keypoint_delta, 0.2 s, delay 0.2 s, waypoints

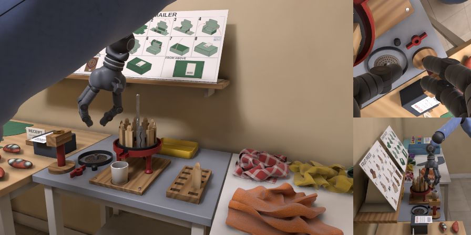R -253 195 734, -35 93 10, -78 -23 -58, 25, tips 0 -25 176, 15 23 178, -15 23 178. Base. Camera 395, 1 24 97, 100 -3 0

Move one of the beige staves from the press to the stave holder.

R569497480467486521480487494t500500500i500500500m500500500 B500501500
